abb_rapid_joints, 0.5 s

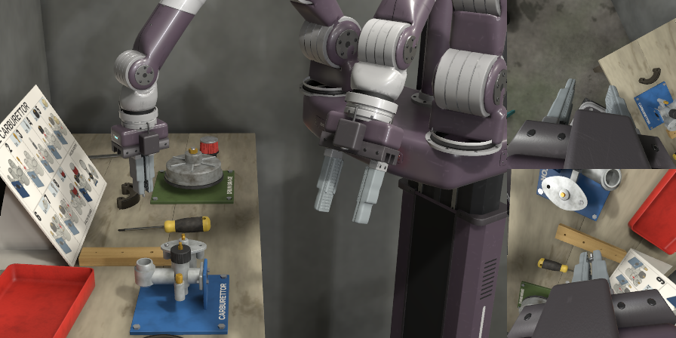R joints -1 33 28 79 0 40 -92, 505 -184 1012, 0 0 -100, 100 5 0, 8. L joints 20 -7 36 104 0 22 0, 442 324 1153, 39 14 -91, 34 -94 0, 49. Torso joints 815. Base. Camera 1028 1010 1583, -50 -77 -39, -84 54 0
T_ROB_R: MoveAbsJ [-0.6,32.6,28.0,78.9,-0.2,40.4,-92.0], vmax, fine, tool0;
T_ROB_R: g_MoveTo 7.7;
T_ROB_L: MoveAbsJ [19.5,-6.7,36.1,103.8,0.4,22.1,-0.2], vmax, fine, tool0;
T_ROB_L: g_MoveTo 49.1;
Set_torso [814.6];
Set_base [0.0,0.0,0.0];

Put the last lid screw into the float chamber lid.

T_ROB_R: MoveAbsJ [-10.8,27.8,33.5,86.9,0.8,32.0,-140.1], vmax, fine, tool0;
T_ROB_R: g_MoveTo 0.0;
T_ROB_L: MoveAbsJ [19.5,-6.7,36.1,103.8,0.5,22.1,-0.3], vmax, fine, tool0;
Set_base [0.0,0.1,0.0];
